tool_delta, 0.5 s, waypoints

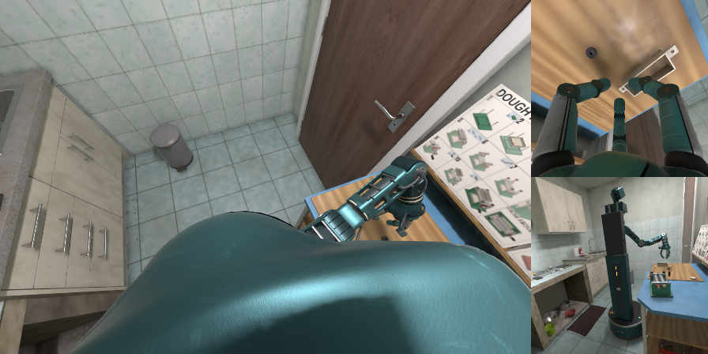R 423 679 206, 2 100 0, -59 1 81, 31, tips 0 -24 152, 21 12 152, -20 12 152. Base. Camera 812, 0 88 47, 100 0 0

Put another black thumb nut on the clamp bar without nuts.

R496425575499501441501t500500500i500500500m500500500 B500500500
